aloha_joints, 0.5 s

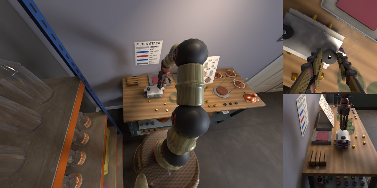R joints 23 19 32 87 0 42 -40, 567 -226 135, -1 0 -100, 30 -95 0, 33. Torso joints 268. Base. Camera 45 165 927, 52 -19 -83, -34 -94 0
[0.401, 0.334, 0.559, 1.525, 0.001, 0.724, -0.706, 0.25, 0.268, 0.000, 0.000, 0.000]

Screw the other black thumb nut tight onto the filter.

[0.402, 0.340, 0.563, 1.524, 0.001, 0.716, -0.707, 0.20, 0.268, 0.000, 0.000, 0.000]
